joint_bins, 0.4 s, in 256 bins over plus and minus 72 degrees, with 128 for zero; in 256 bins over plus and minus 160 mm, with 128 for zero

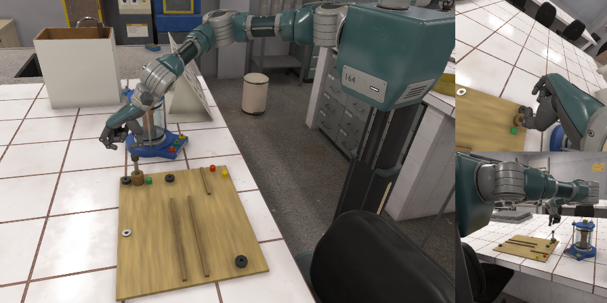R joints 76 55 -91 89 49 -55 76, 649 -271 143, 5 15 -99, 92 -40 -1, 19, tips 17 23 106, 17 70 108, 6 44 74, -10 40 66, -21 39 60. Torso joints 815. Base. Camera 785 511 644, -43 -72 -55, -87 49 4

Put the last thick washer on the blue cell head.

125 100 123 112 117 116 143 50 128 128 128 128 128 128 128 128 128 128 128 128 128 128 128 128 128 128 128
